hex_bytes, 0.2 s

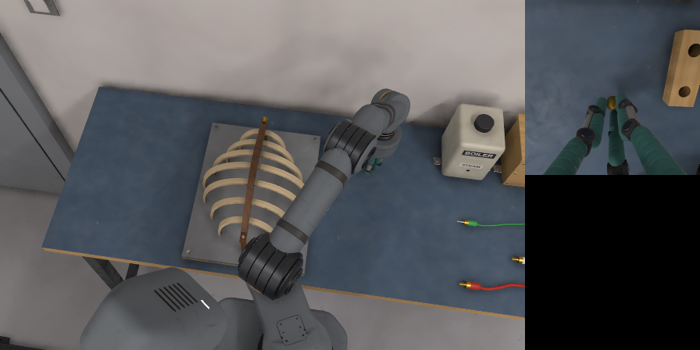R 297 1359 741, 0 100 0, -59 0 80, 17. Base. Camera 1400, 0 88 47, 100 0 0

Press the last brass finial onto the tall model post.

9A27C76A68417F980EFFF800800800
